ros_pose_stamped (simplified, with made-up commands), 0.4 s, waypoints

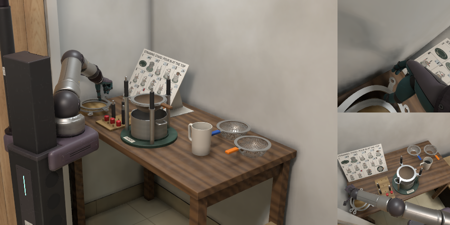R 733 451 45, 19 6 -98, 94 29 19, 67, tips 15 4 125, 24 85 125, 6 85 125, -9 41 66, -21 39 60. Base. Camera -1104 -1334 937, 75 55 -36, 59 -81 1
pose: {position: {x: 0.7329, y: 0.4505, z: 0.0452}, orientation: {x: 0.590, y: 0.802, z: 0.078, w: 0.058}}
gripper: {position: 0.0666}
thumb: {thumb_x: 0.0151, thumb_y: 0.0036, thumb_z: 0.1245}
index: {index_x: 0.0239, index_y: 0.0852, index_z: 0.1254}
middle: {middle_x: 0.0065, middle_y: 0.0853, middle_z: 0.1254}
ring: {ring_x: -0.0095, ring_y: 0.0405, ring_z: 0.0659}
little: {little_x: -0.0209, little_y: 0.0387, little_z: 0.0599}
base: {forward: 0.0000, left: 0.0000, turn_left: 0.000}

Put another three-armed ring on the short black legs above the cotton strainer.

pose: {position: {x: 0.7446, y: 0.4538, z: 0.0466}, orientation: {x: 0.590, y: 0.802, z: 0.078, w: 0.058}}
gripper: {position: 0.0620}
thumb: {thumb_x: 0.0151, thumb_y: 0.0088, thumb_z: 0.1245}
index: {index_x: 0.0238, index_y: 0.0854, index_z: 0.1254}
middle: {middle_x: 0.0065, middle_y: 0.0852, middle_z: 0.1255}
ring: {ring_x: -0.0095, ring_y: 0.0406, ring_z: 0.0659}
little: {little_x: -0.0207, little_y: 0.0386, little_z: 0.0599}
base: {forward: 0.0001, left: 0.0001, turn_left: 0.000}
